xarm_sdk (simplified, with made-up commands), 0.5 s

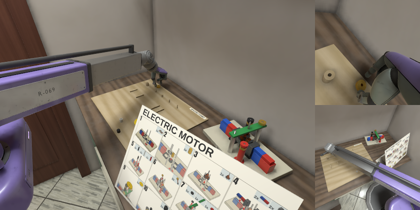R 801 469 39, 0 0 -100, 96 27 0, 17, tips 15 22 122, 15 71 123, 6 37 87, -8 31 78, -18 32 70. Base. Camera 282 -422 584, 41 72 -57, 86 -51 -3
arm.set_servo_cartesian([801.3, 469.5, 39.1, -179.9, 0.1, 105.5])
arm.set_gripper_position(153)
arm.move_thumb(15.2, 22.1, 121.7)
arm.move_index(15.5, 71.0, 123.1)
arm.move_middle(6.2, 36.6, 86.6)
arm.move_ring(-8.4, 31.4, 78.5)
arm.move_little(-18.1, 32.0, 70.3)
base.move(0.0, 0.0, 0.0)

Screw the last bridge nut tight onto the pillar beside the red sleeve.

arm.set_servo_cartesian([800.6, 469.5, 25.0, -179.9, 0.2, 105.5])
arm.set_gripper_position(74)
arm.move_thumb(15.3, 29.7, 121.7)
arm.move_index(14.5, 68.0, 122.5)
arm.move_middle(6.2, 36.5, 86.7)
arm.move_ring(-8.4, 31.4, 78.2)
arm.move_little(-17.9, 32.1, 70.7)
base.move(0.1, 0.0, 0.0)
